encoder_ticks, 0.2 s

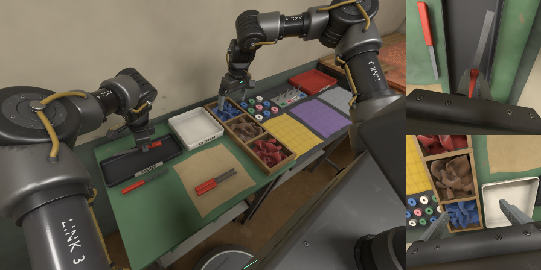R joints 125 32 -126 95 -72 28 149, 553 -299 160, 0 0 -100, 0 100 0, 110. L joints 109 3 -118 76 -66 18 60, 615 72 73, 12 0 -99, 96 -24 12, 15. Torso joints 682. Base. Camera 155 175 615, 52 -43 -74, -60 -80 5
3472,2407,620,3129,1228,2367,3738,110,3288,2080,701,2910,1300,2257,2731,15,682,0,0,2048

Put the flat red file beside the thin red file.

3472,2407,619,3129,1228,2366,3738,110,3304,2109,709,2988,1298,2265,2679,8,682,0,0,2048
